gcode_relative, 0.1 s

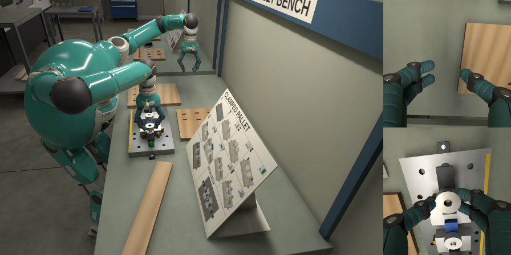R 398 -117 105, 0 1 -100, -92 -39 0, 26, tips 0 -22 145, 12 21 146, -12 21 147. L 418 345 176, -1 0 -100, -90 -44 1, 36, tips 0 28 146, 12 -26 146, -12 -26 147. Base. Camera 769 -869 663, -21 80 -56, 96 28 3

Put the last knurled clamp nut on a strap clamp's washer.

T1 G91 G1 X0.0 Y0.0 Z-2.3 A0.0 B0.0 C0.0 S12.0
T2 G91 G1 X0.0 Y0.0 Z0.0 A0.0 B0.0 C0.0 S36.8
